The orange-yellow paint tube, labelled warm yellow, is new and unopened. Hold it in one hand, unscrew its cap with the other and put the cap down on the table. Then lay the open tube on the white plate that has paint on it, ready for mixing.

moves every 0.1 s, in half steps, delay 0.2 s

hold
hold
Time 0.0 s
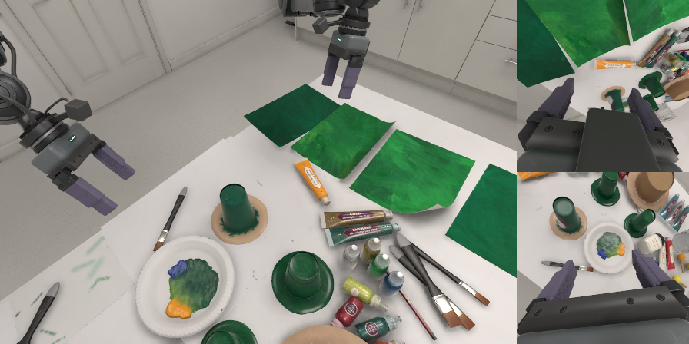C551 R429600325551584479509471405094e383476376 L540611403478592469522473406094e523589497

Le518500497
Le530502495
Le530502495
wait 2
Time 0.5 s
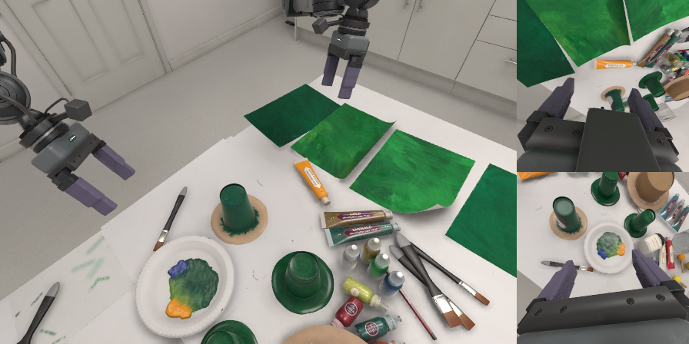C551 R429600325551584479509471405094e383476376 L540611403478592469522473406094e526589497

hold
B500495500
B500482500
B500467500
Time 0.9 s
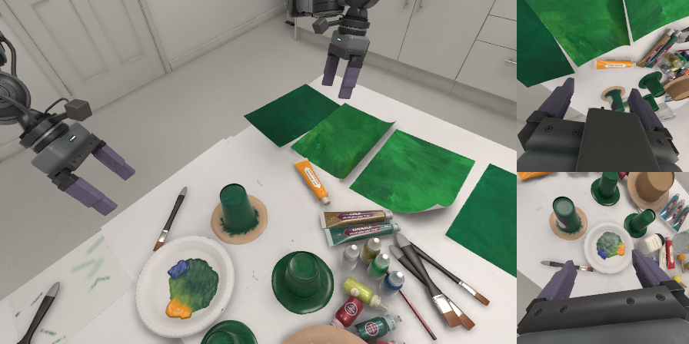C551 R429600325551584479509471405094e383476376 L540611403478592469522473406094e528589496

B500459500
B500461500
B500473500
hold
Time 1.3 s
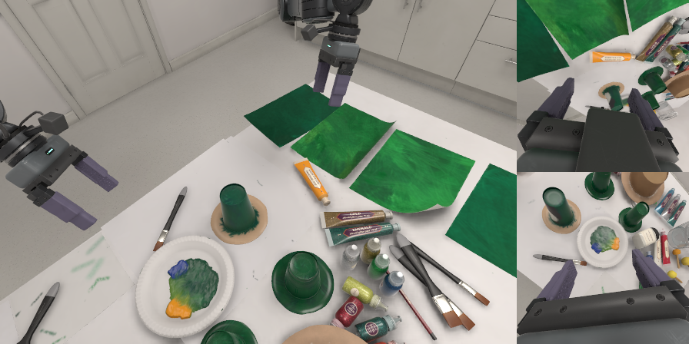C551 R422601318551584479509471405094e374476368 L533611397478592469522473406094e519589488

hold
hold
hold
hold
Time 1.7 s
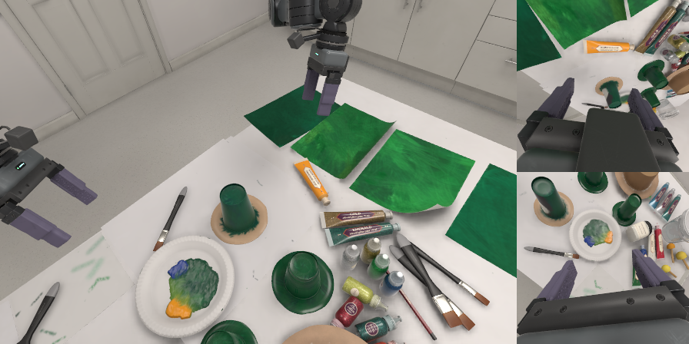C551 R415600312551584479509471405094e369476363 L526611390478593469522474406094e514589483

hold
hold
R509502507500504500466 L507498503497498496460
R520504513502508500500 L515494506495496493460
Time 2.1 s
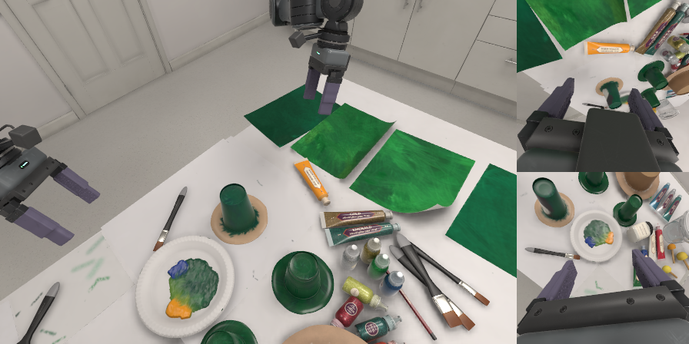C551 R416600312551584479509471405094e369476364 L527611390478592469522473406094e514589483

R541510526504514499500 L531490513490494488460
R559514535506518499500 L545486517487492482500
R570518545506524499500 L556484521484488476500
R582520551506528497500 L562482522479486473460
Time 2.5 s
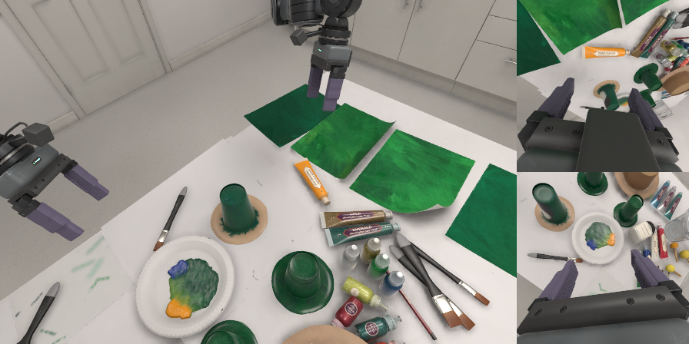C551 R420601315550584477503472404083e369476363 L530610392484592464523468408094e516590487

R584522555508528497500 L565478524479486473471
R584520553508528499500 L563478524479486473500
R583520551506530499500 L565478524479486473500
R582520553506530499500 L563476524479486473500
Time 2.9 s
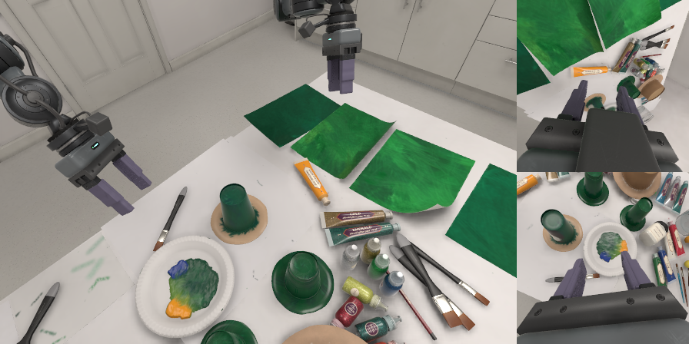C551 R437606326546584472484477404060e368483361 L543605397505587451524451416045e518591497

R582522553508530499500 L565476524479484471500
R582522553508528499500 L565476526479484471500
R582522553508528499500 L565476528479486471500
R584522555508530499500 L566476530479486471500
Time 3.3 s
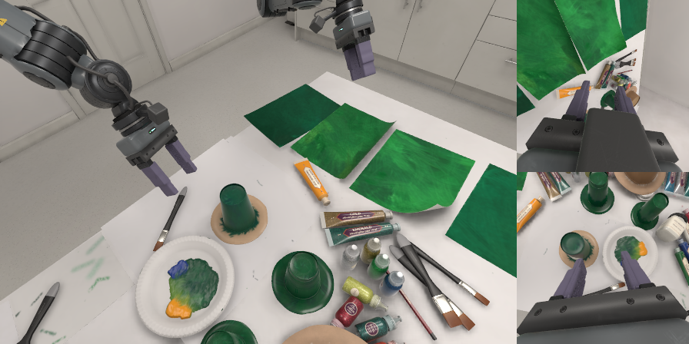C551 R455611337540586467462483409060e369500356 L558600402528575440521434427044e502590504

R584522553506530499500 L563474528479486471500
R582520551506530499500 L561474526479486473500
R580520552508528499500e613638497 L556476521482490475500
R578520552508528499500e639622495 L549478512486494478500
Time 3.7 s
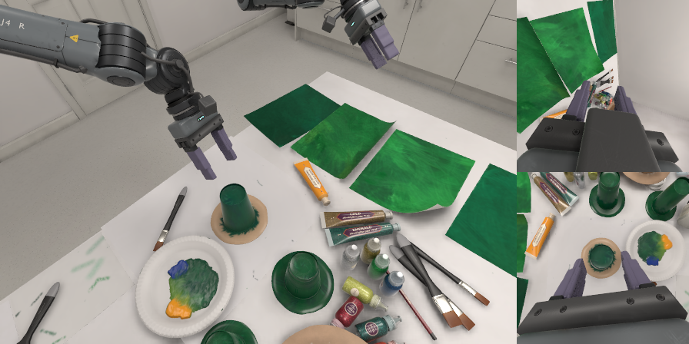C551 R474615349533587464443488419060e378530352 L572595408549557434512421440044e489586511

R561518538504522499500e625582495 L531486503493500485500
R540514524502514502500e597540488 L515496495499504492500
R525512518504510501500e585500478 L505500493501506496500
R526510520504510501500e594466454 L505500493501506496500
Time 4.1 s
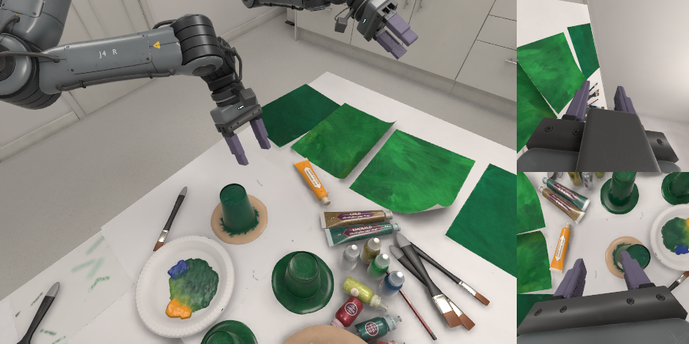C551 R490619359528588462428493431060e403555351 L582590411560541432501414449044e492586517

R527510518502510500500e601444451 L509498492503506495500
R531514517502512500500e607444462 L508498488505508495500
R547528529506520501500e635456484 L504500475509518494500
R565538540508528501500e653472507 L504500463515528493500
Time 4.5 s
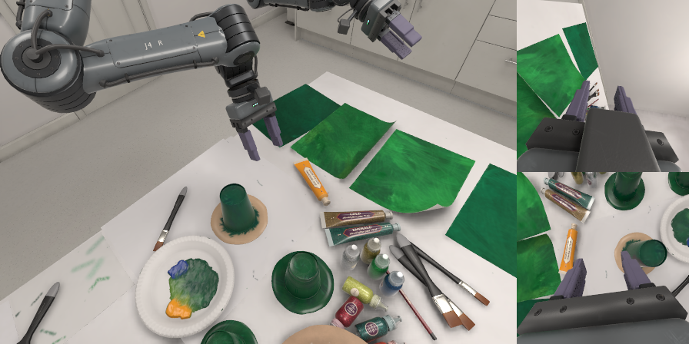C551 R497621364526589462423494436060e423549343 L584590410559540430496415448044e497587518

R578546544508530499500e646480526 L507500458519532493500
R574550542508530499500e626488540 L503502459517532493500
R563546536506526499500e605490543 L498504462513528494500
R552540532506520499500e582492541 L499504470511524494500
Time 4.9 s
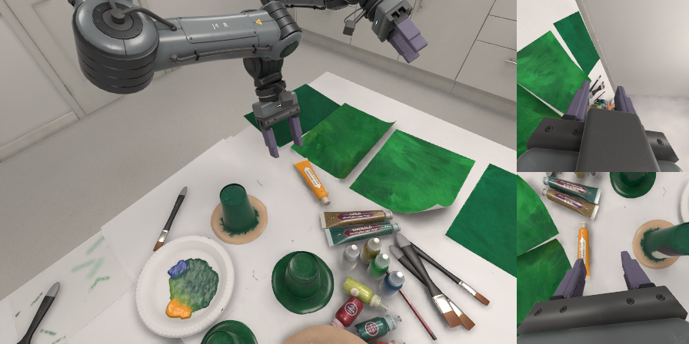C551 R510629371519590462413497451060e454542344 L585590402548545424482421441044e510590516

R538528522504514499500e556494531 L501502480510518496500
R525516514504510499500e532496519 L500502488506512499500
R509506507 L497500494
R500502502
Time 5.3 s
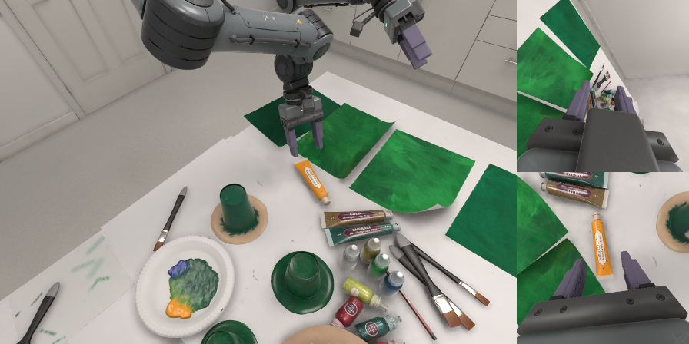C551 R522638378513592462406499466060e472541352 L585591396536550421468428439044e522591512

hold
hold
R502506498 L500500498514522465500
R503512493 L500500498529544430500
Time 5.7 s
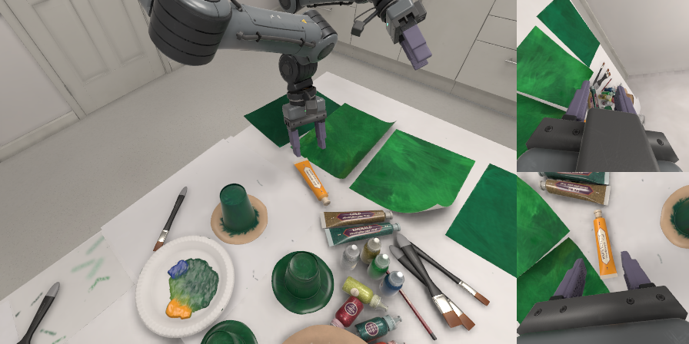C551 R523638379513592463405500468060e474540353 L585591395534551421466428439044e524591511

R506520487 L502500502535552419500
R507526481 L502500502535552419500
R506532477 L500500500535552419500
R507534479 L498500500535552419500
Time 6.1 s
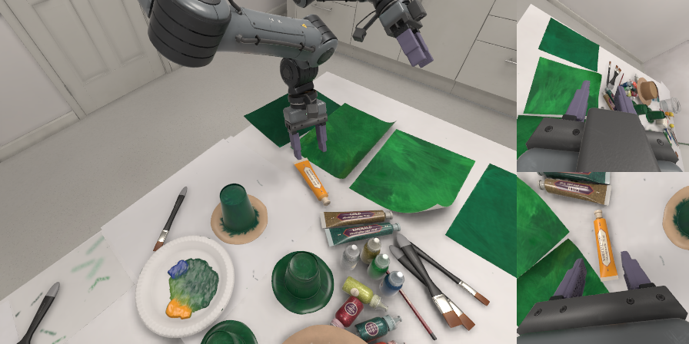C551 R524641377513592463405500468060e473541353 L585591395534551421427461444044e536588519

R507534479 L500500500535552419500
R507534479 L500500500535552419500
R507532479 L500500500535552419500
R507532483 L500500500535554419500
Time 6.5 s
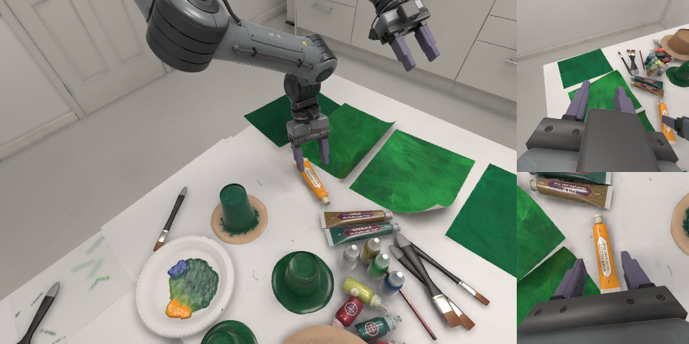C551 R525648372513592463405500468060e472543353 L585591395534551421407527476044e553580526

R506532485 L500500500535554419500
R504532487 L500500500535552419500
R504526489 L498500500533552419500
R505522491 L500500500533552419500
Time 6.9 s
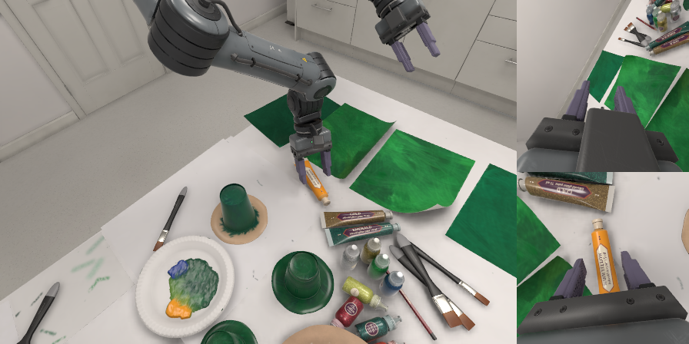C551 R527656368513592463405500468060e472546355 L585591395534551421440577524044e566570528

R503518493 L500500500535552419500
R501516494500500500484 L500500498535552419500
R501510496 L500500498535552419500
R500506498 L500500500532548424500
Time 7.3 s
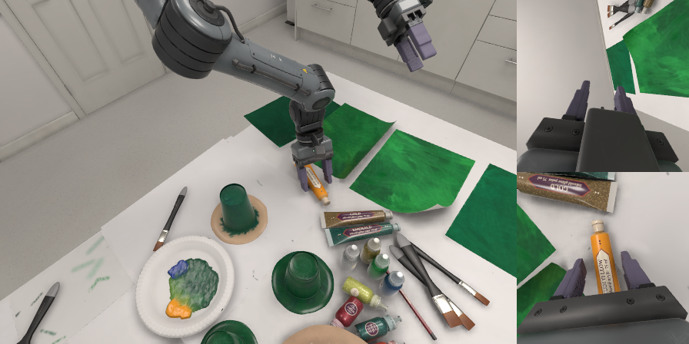C551 R527661366513592463405500467060e472548356 L585591395534551421508582556044e575562528

L500500502520530452500
L500500500508512485500
hold
hold
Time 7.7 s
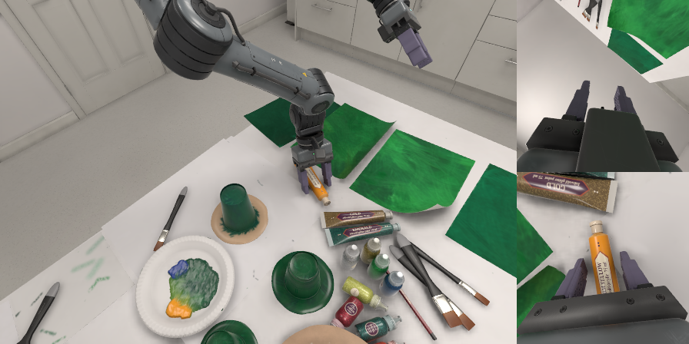C551 R527662365512592463405500467049e472548357 L585591395535550421563550560044e580557528

hold
hold
R504502499500494500500
R506502501500490500493
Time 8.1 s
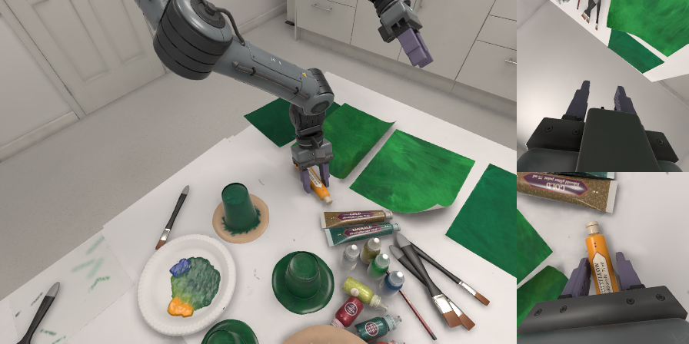C551 R527662365513592463405500467044e472548357 L585591395534551421564549559044e581556527

R506502501
hold
hold
hold
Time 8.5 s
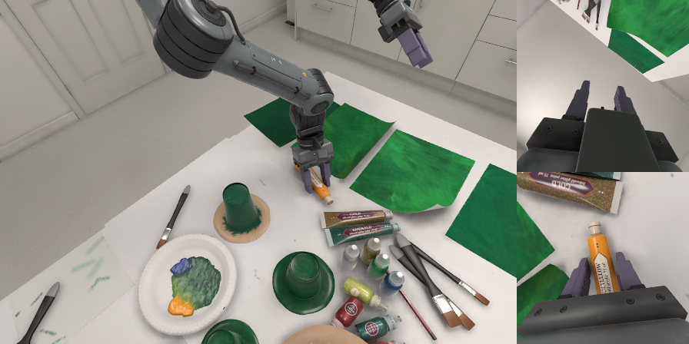C551 R528662365514592463407499463044e472548357 L585591395534551421564550559044e581557527

R500502500500498500493
hold
R500502502500500498493
hold
